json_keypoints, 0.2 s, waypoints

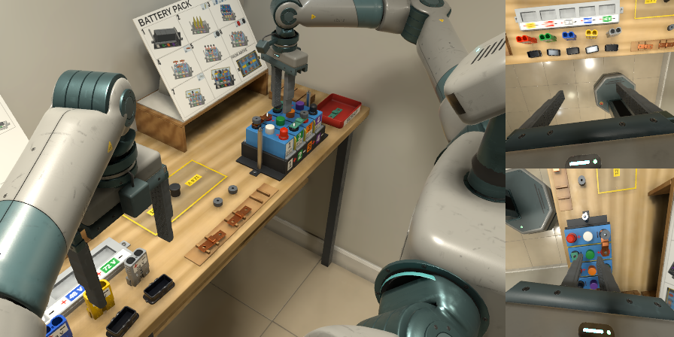R 588 -410 162, 0 0 -100, 94 -33 0, 33. L 451 287 292, 0 0 -100, 0 -100 0, 128. Base. Camera 81 565 803, 41 -67 -62, -85 -53 0
{"right": {"points": [587.8, -410.6, 281.8, 562.5, -401.5, 161.9, 612.9, -419.3, 161.8]}, "left": {"points": [451.1, 287.1, 411.7, 451.0, 212.9, 291.8, 450.9, 360.9, 291.6]}, "base": [0.0, 0.0, 0.000]}

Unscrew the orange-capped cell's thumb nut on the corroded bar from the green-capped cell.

{"right": {"points": [552.5, -449.3, 279.8, 528.9, -434.2, 160.1, 573.8, -463.2, 159.5]}, "left": {"points": [451.3, 286.7, 411.7, 451.3, 212.6, 291.8, 451.2, 360.6, 291.7]}, "base": [0.3, 0.3, 0.000]}
